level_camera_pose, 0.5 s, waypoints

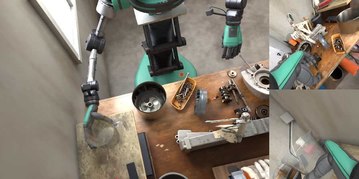R -253 854 199, 71 19 -67, -68 -3 -73, 96, tips 16 -14 122, 21 114 119, 4 105 126, -12 104 123, -28 101 104. L 288 919 593, 0 100 1, 8 -1 100, 42, tips 15 -18 124, 20 -75 126, 4 -76 125, -12 -76 122, -28 -78 109. Camera 1107, -14 90 41, 99 15 0
R437714300571519433432497427096t500500500i500500500m500500500r500500500l500500500 L572730398500600501508499600042t500500500i500500500m500500500r500500500l500500500

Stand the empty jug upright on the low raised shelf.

R435715298569520430429497429093t496516502i500483506m502478501r500494502 L572730398501600500508500600042
